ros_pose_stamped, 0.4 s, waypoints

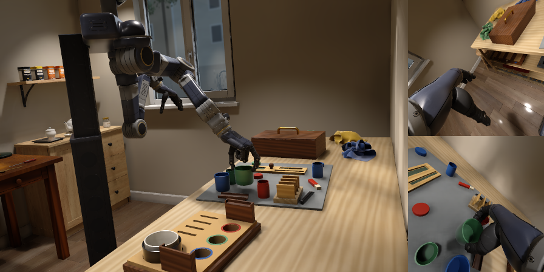R 403 -325 95, 0 0 -100, 73 -68 0, 60, tips 15 8 124, 24 83 125, 7 82 125, -10 40 58, -21 40 53. L 306 335 264, 0 0 -100, -97 -25 0, 96, tips 15 12 123, 21 -106 124, 4 -106 125, -13 -107 122, -28 -104 102. Base. Camera -69 -1398 432, 29 94 -18, 95 -31 -9
right_pose: {position: {x: 0.4028, y: -0.3248, z: 0.0955}, orientation: {x: 0.916, y: 0.400, z: 0.001, w: 0.001}}
right_gripper: {position: 0.0600}
right_thumb: {thumb_x: 0.0155, thumb_y: 0.0077, thumb_z: 0.1244}
right_index: {index_x: 0.0241, index_y: 0.0829, index_z: 0.1253}
right_middle: {middle_x: 0.0065, middle_y: 0.0824, middle_z: 0.1249}
right_ring: {ring_x: -0.0096, ring_y: 0.0405, ring_z: 0.0577}
right_little: {little_x: -0.0211, little_y: 0.0400, little_z: 0.0525}
left_pose: {position: {x: 0.3063, y: 0.3351, z: 0.2639}, orientation: {x: 0.790, y: -0.613, z: -0.001, w: 0.001}}
left_gripper: {position: 0.0960}
left_thumb: {thumb_x: 0.0150, thumb_y: 0.0120, thumb_z: 0.1231}
left_index: {index_x: 0.0211, index_y: -0.1057, index_z: 0.1242}
left_middle: {middle_x: 0.0040, middle_y: -0.1062, middle_z: 0.1253}
left_ring: {ring_x: -0.0126, ring_y: -0.1069, ring_z: 0.1215}
left_little: {little_x: -0.0282, little_y: -0.1044, little_z: 0.1022}
base: {forward: 0.0000, left: 0.0000, turn_left: 0.000}

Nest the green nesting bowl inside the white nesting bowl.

right_pose: {position: {x: 0.3372, y: -0.3853, z: 0.1284}, orientation: {x: 0.929, y: 0.370, z: 0.002, w: -0.002}}
right_gripper: {position: 0.0453}
right_thumb: {thumb_x: 0.0165, thumb_y: 0.0297, thumb_z: 0.1224}
right_index: {index_x: 0.0228, index_y: 0.0715, index_z: 0.1243}
right_middle: {middle_x: 0.0063, middle_y: 0.0709, middle_z: 0.1229}
right_ring: {ring_x: -0.0097, ring_y: 0.0409, ring_z: 0.0570}
right_little: {little_x: -0.0211, little_y: 0.0411, little_z: 0.0510}
left_pose: {position: {x: 0.3060, y: 0.3349, z: 0.2640}, orientation: {x: 0.790, y: -0.613, z: -0.001, w: 0.001}}
base: {forward: -0.0001, left: 0.0000, turn_left: 0.000}
